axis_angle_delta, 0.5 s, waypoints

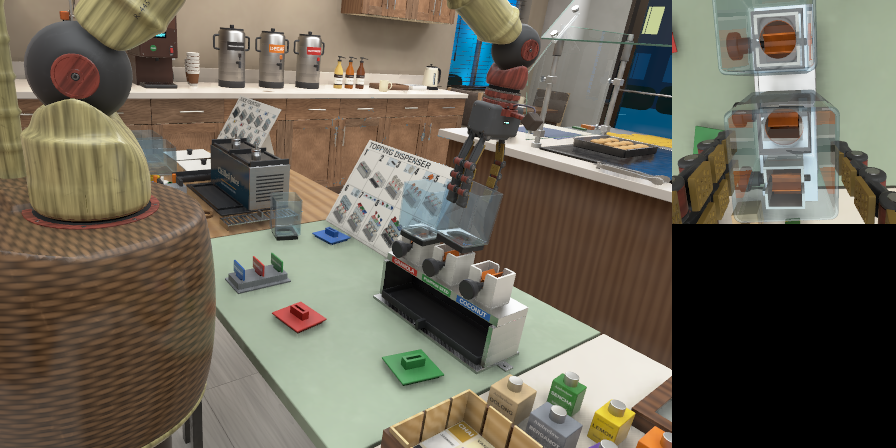R 660 -269 1064, -5 7 -100, 98 -18 -7, 77. Base. Camera -195 -728 1337, 67 65 -36, 72 -69 8

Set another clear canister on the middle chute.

position: -0.3 0.6 -1.2; gripper: 6.8
base: 0.0 0.0 0.0
